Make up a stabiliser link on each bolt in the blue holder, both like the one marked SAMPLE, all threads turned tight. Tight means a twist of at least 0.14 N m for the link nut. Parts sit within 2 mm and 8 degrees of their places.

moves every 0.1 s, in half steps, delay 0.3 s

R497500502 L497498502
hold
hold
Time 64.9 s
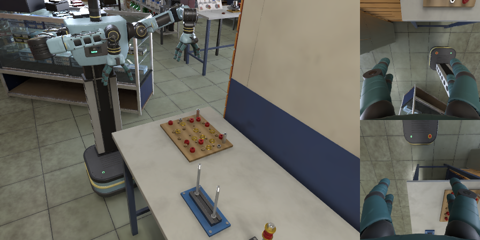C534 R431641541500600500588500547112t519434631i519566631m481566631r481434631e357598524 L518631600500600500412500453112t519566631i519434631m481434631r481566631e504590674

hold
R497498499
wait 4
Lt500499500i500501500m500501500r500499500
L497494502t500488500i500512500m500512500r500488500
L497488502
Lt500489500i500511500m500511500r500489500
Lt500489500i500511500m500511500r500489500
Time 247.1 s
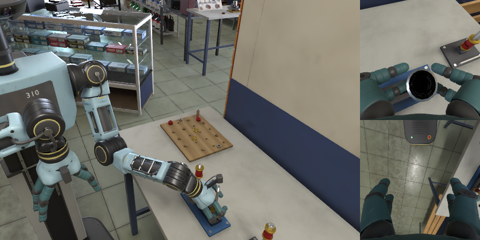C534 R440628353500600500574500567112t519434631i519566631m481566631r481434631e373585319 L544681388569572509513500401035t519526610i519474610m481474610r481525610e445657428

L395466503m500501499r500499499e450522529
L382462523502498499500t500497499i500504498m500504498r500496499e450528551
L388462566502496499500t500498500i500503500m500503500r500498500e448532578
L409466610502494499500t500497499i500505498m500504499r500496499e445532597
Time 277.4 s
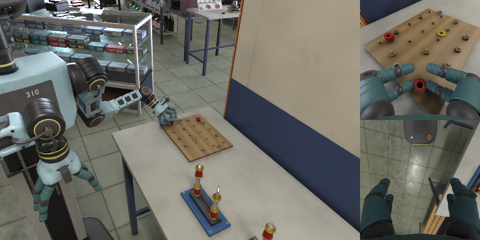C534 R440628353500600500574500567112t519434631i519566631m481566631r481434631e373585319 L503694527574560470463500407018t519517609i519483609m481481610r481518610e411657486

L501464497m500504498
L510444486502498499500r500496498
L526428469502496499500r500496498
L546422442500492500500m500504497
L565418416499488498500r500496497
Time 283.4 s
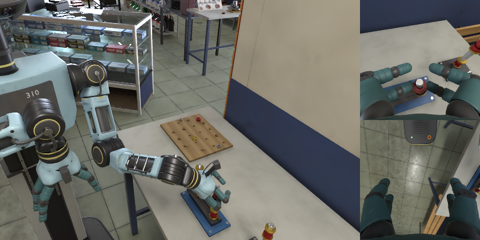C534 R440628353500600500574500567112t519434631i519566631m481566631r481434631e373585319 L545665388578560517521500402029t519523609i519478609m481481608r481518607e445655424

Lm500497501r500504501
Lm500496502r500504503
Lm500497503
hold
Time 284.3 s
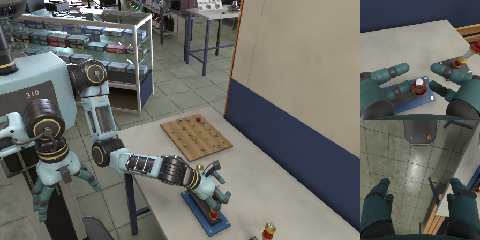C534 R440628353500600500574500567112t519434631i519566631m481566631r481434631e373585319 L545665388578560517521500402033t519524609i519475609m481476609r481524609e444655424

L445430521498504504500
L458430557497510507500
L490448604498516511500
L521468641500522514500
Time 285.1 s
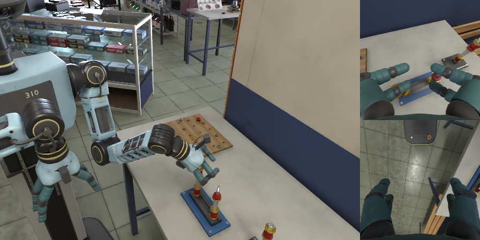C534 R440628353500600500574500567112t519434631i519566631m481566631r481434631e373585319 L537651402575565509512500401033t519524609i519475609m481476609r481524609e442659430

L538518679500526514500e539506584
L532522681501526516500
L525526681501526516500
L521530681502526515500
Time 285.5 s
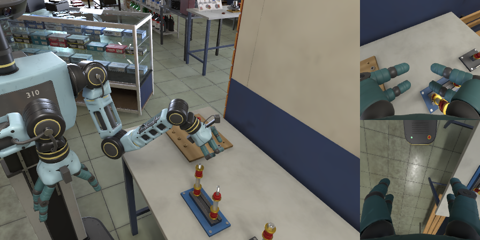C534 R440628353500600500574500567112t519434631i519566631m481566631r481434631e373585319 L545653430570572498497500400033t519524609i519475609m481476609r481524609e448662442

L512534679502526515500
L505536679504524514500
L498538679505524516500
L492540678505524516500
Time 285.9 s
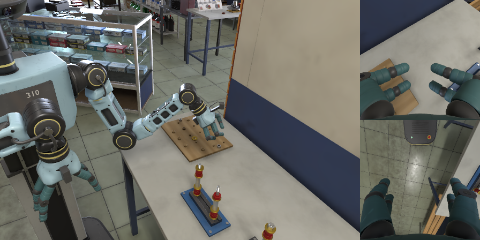C534 R440628353500600500574500567112t519434631i519566631m481566631r481434631e373585319 L549658458562578489483500401033t519524609i519475609m481476609r481524609e454661456

L484544676505524516500
L479548675506524513500
L472552672506524513500
L467556668509522513500
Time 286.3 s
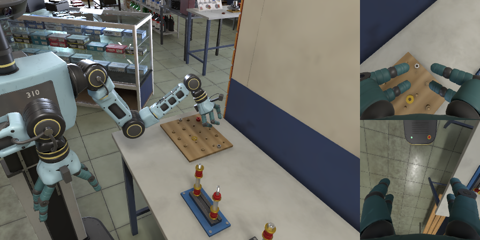C534 R440628353500600500574500567112t519434631i519566631m481566631r481434631e373585319 L550665486553583482469499405033t519524609i519475609m481476609r481524609e458658470

L464562656508522512500
L463564640508518512500
L465566617508516509500
L471564592507512507500
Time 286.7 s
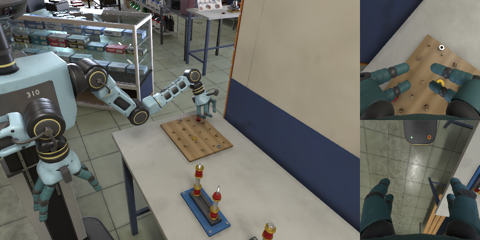C534 R440628353500600500574500567112t519434631i519566631m481566631r481434631e373586319 L545676516543588477455499411033t519524609i519475609m481476609r481524609e461650488

L477560564
L484550539505504504500
L489534519
hold
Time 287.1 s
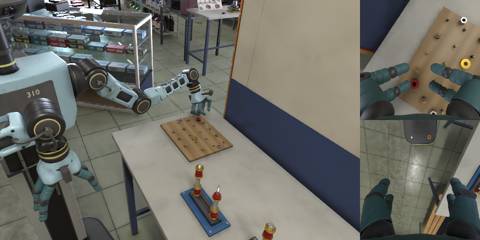C534 R440628353500600500574500567112t519434631i519566631m481566631r481434631e373586319 L541685531538590476448499414033t519524609i519475609m481476609r481524609e462645495

hold
hold
hold
hold
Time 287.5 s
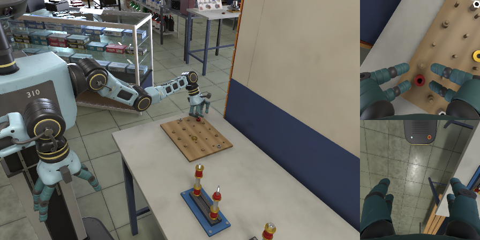C534 R440628353500600500574500567112t519434631i519566631m481566631r481434631e373586319 L540690535536590477447499415033t519524609i519475609m481476609r481524609e462643497

hold
hold
hold
L496498498
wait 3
L498508501
L500520500
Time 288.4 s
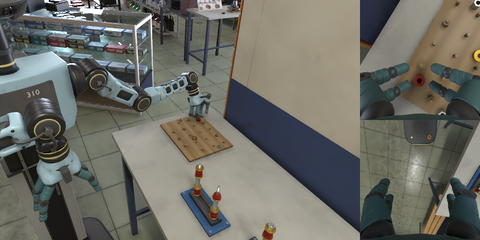C534 R440628353500600500574500567112t519434631i519566631m481566631r481434631e373586319 L540690534536591477447500415033t519524609i519475609m481476609r481524609e462643497

L500530500
L500532500
L498528501
L498520501502500499500
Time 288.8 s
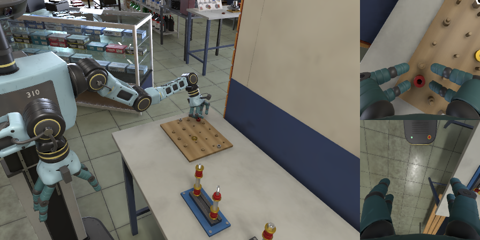C534 R440628353500600500574500567112t519434631i519566631m481566631r481434631e373586319 L540692534536591477447499415033t519524609i519475609m481476609r481524609e462643497

L497512499
hold
hold
Lt500495500i500505500m500505500r500495500
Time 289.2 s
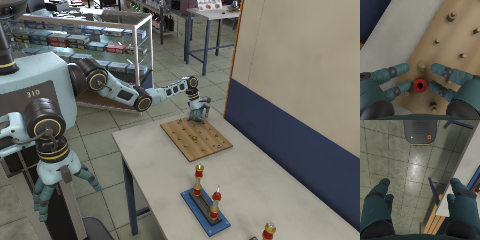C534 R440628353500600500574500567112t519434631i519566631m481566631r481434631e373586319 L540697535536590477447500415033t519524609i519475609m481476609r481524609e462642497

hold
Lt500495500i500505500m500505500r500495500
Lt500499500i500501500m500501500r500499500
Lt500497498i500505497m500506497r500495498
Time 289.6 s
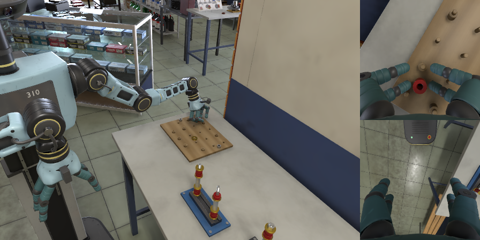C534 R440628353500600500574500567112t519434631i519566631m481566631r481434631e373586319 L540697534536591478447500415029t519522609i519477609m481477609r481522609e462643497

Lt500494496i500510494m500510494r500490494
Lt500492494i500513491m500514491r500487491
Lt500494497i500509495m500511493r500489493
Lt500502502i500495504m500500501r500499501
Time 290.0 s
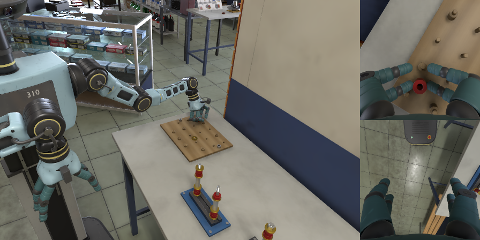C534 R440628353500600500574500567112t519434631i519566631m481566631r481434631e373586319 L540697534536591478447500415018t519517607i519483607m481482608r481518608e462643497

Lt500504503i500492507r500499502
Lm500500502
hold
Lm500502500
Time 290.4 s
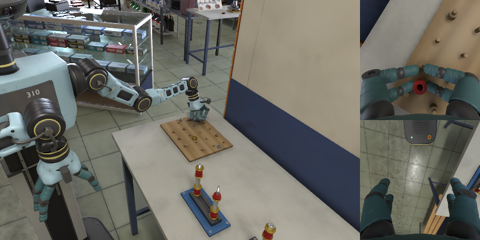C534 R440628353500600500574500567112t519434631i519566631m481566631r481434631e373586319 L540697534536591478447500415009t519514607i519489605m481482609r481518609e462643497

Lm500503499r500497499
hold
L497496499m500503499
L497482499m500504498
L497466495
L497452473r500496498
L498444444m500504498
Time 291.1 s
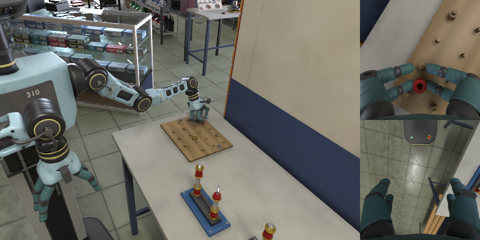C534 R440628353500600500574500567112t519434631i519566631m481566631r481434631e373586319 L540697534536591478447500415018t519517609i519483609m481481610r481518610e462643497

L499440408500502500500
L501438379m500505497r500496497
L501438352498504501500
L501438338r500495497e483542440
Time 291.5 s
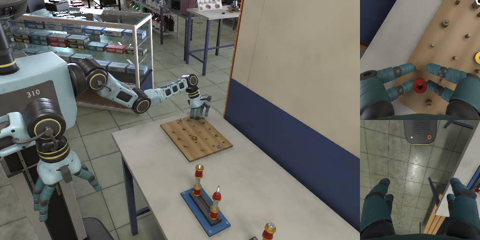C534 R440628353500600500574500567112t519434631i519566631m481566631r481434631e373586319 L540690530536591478448501415018t519517609i519483609m481482610r481518610e460647493

L500438329497504499500m500505497
L501440326496506500500r500495497
L501442324
L501444324496506500500m500505497
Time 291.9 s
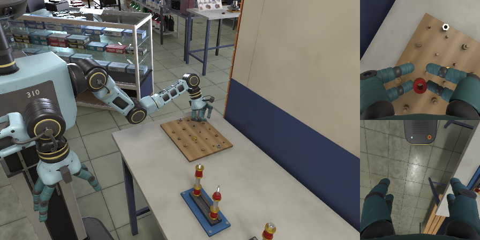C534 R440628353500600500574500567112t519434631i519566631m481566631r481434631e373585319 L541681508536591479447501415018t519517609i519483609m481482610r481518610e456655484

L500446322r500494497
L500446322497504499500
L500448322497504499500r500494496
L502450321497504499500
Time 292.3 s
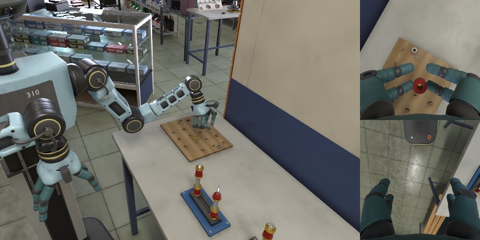C534 R440628353500600500574500567112t519434631i519566631m481566631r481434631e373585319 L541673484535591478445501416018t519517609i519483609m481482609r481518610e457657476

L502450321497506499500m500506496
L502452321r500494496
L500452322
L500454322497504499500
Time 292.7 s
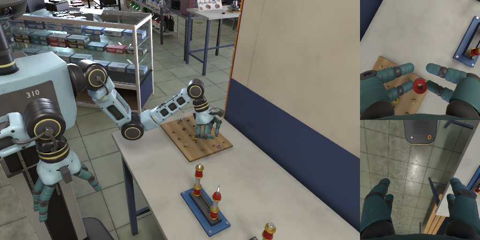C534 R440628353500600500574500567112t519434631i519566631m481566631r481434631e373585319 L542664453535591477444501417018t519517609i519483609m481482609r481518609e461658463

L500456322r500493496
L500460322499504498500
L500464329499504498500
L499468339499504498500
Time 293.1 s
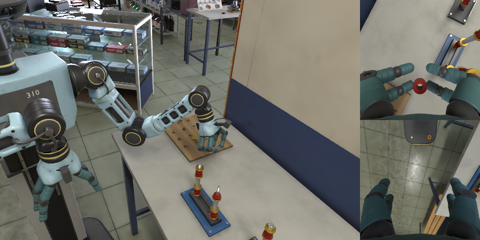C534 R440628353500600500574500567112t519434631i519566631m481566631r481434631e373585319 L543658429534591476442500418018t519517609i519483609m481482609r481518609e465656454

L501476360499504498500
L499486382m500507496
L498496411
L498504437
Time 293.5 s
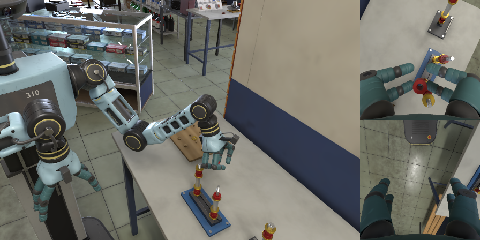C534 R440628353500600500574500567112t519434631i519566631m481566631r481434631e373585319 L543653402533591476441500420018t519517609i519483609m481482609r481518609e470650440

L498506463r500492496
L498504482497502499500
L497502492
hold
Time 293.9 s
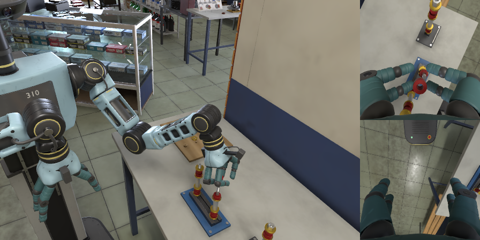C534 R440628353500600500574500567112t519434631i519566631m481566631r481434631e373585319 L544652386533591475440500420018t519517609i519483609m481482609r481518609e471645432

hold
hold
L497502502m500508496r500492496
L497506502
